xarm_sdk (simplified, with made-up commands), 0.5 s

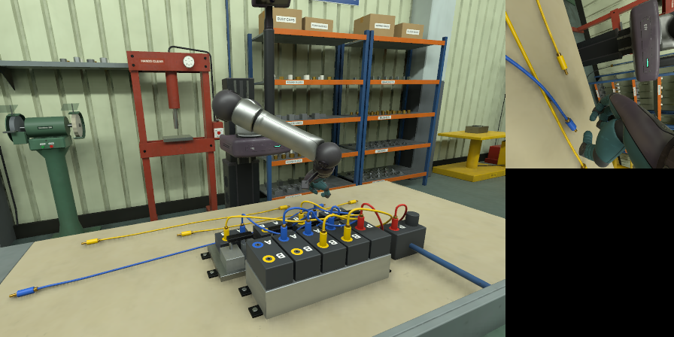R 433 125 870, -11 54 -83, -98 -20 0, 10, tips 17 29 106, 17 65 108, 7 43 74, -10 40 66, -22 39 59. Base. Camera 1193 -436 1212, -90 35 -25, 37 93 -3
arm.set_servo_cartesian([433.4, 124.8, 869.7, -179.8, 33.6, -78.3])
arm.set_gripper_position(89)
arm.move_thumb(17.4, 28.9, 106.4)
arm.move_index(17.5, 64.5, 108.2)
arm.move_middle(6.6, 43.4, 74.5)
arm.move_ring(-9.8, 40.5, 66.4)
arm.move_little(-21.6, 39.2, 59.1)
base.move(0.0, 0.0, 0.0)

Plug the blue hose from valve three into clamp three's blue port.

arm.set_servo_cartesian([432.8, 124.8, 854.4, -180.0, 33.8, -78.5])
arm.set_gripper_position(93)
arm.move_thumb(17.5, 28.9, 106.4)
arm.move_index(17.4, 64.8, 107.8)
arm.move_middle(6.6, 43.5, 74.6)
arm.move_ring(-9.6, 39.8, 65.7)
arm.move_little(-21.4, 39.2, 58.8)
